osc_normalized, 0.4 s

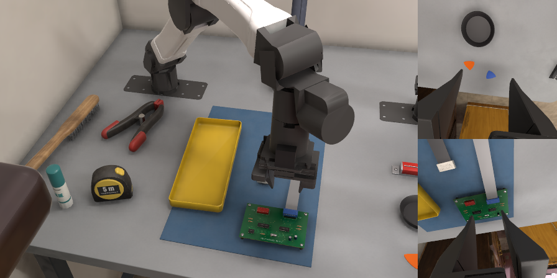R 389 34 76, 26 0 -97, 0 100 1, 43. L 397 297 125, 0 -1 -100, 4 100 -1, 75. Camera 936 73 675, -71 -22 -67, -25 97 -5

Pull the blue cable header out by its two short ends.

[0.052, 0.052, -0.064, 0.000, -0.010, 0.000, -0.07, 0.000, 0.000, 0.000, 0.000, 0.000, 0.000, -1.00]
